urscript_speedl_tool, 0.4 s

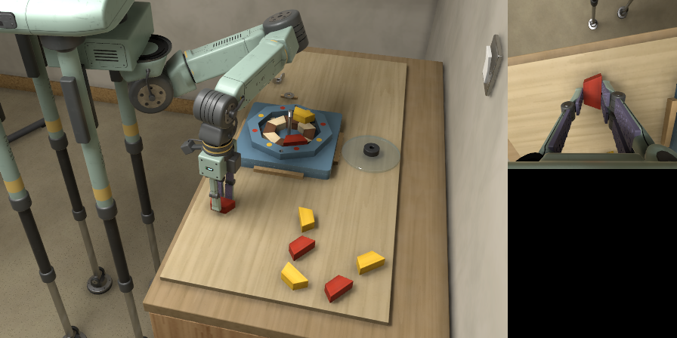R -78 867 914, 0 100 0, 40 0 92, 29. Base. Camera 1771, 0 65 76, 100 0 0

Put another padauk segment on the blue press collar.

speedl(in_tool([-0.009, 0.149, -0.094, 0.01, 0.00, -0.23]), a=5)
rq_move(215)
set_base([0.000, 0.000, 0.000])
